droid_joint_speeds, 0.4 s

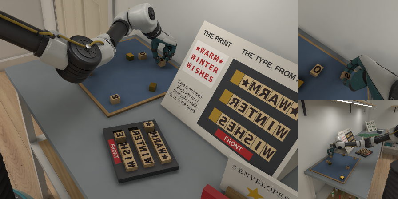R joints 14 56 74 29 -64 47, 440 -683 46, 0 0 -100, 59 -81 1, 17, tips 15 31 124, 24 62 125, 6 63 125, -10 40 62, -21 40 56. Torso joints 312. Base. Camera -602 -660 635, 80 1 -60, 6 -100 6

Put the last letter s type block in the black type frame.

[-0.21, 0.23, 0.31, 0.04, -0.28, 0.57, 0.98, 0.000, 0.000, 0.000, 0.000, 0.000, 0.000, 0.000, 0.000, 0.000, 0.000, 0.001, -0.007, -0.001, 0.001, -0.006, 0.000, 0.000, 0.000, 0.000]
